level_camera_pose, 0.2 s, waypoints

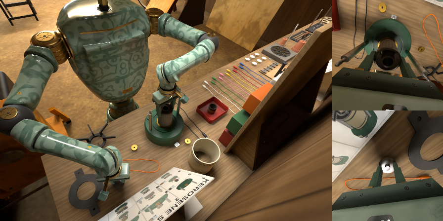R -154 715 201, 0 100 0, -99 0 -12, 30. L 31 583 471, 1 100 -1, -80 0 -60, 65. Base. Camera 746, 5 78 63, 100 -6 0
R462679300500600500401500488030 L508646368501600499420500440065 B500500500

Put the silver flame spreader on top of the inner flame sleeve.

L508647368501600499420500440055
